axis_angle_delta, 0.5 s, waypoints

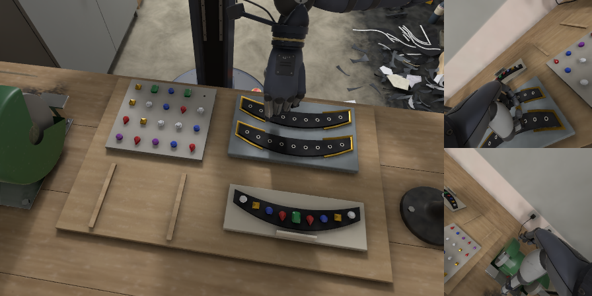R 451 -292 343, 0 0 -100, 100 0 0, 96, tips 15 -12 123, 21 106 124, 4 106 125, -13 107 122, -28 104 102. L 479 131 64, 4 -1 -100, -99 12 -4, 1, tips 17 -34 107, 18 -57 108, 7 -44 64, -10 -41 57, -21 -41 52. Camera 863 32 585, -50 0 -87, 0 100 0

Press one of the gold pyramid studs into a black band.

right position: 0.0 0.0 0.0; rotation: -0.99 -0.11 -0.02 0.1
left position: 5.7 10.6 -0.2; rotation: 0.69 0.25 0.68 0.7; gripper: 0.0; thumb: 0.0 -0.7 -0.3; index: 0.1 0.6 -0.3; middle: 0.0 -0.1 -0.1; ring: -0.1 -0.1 -0.2; little: 0.0 -0.1 -0.1
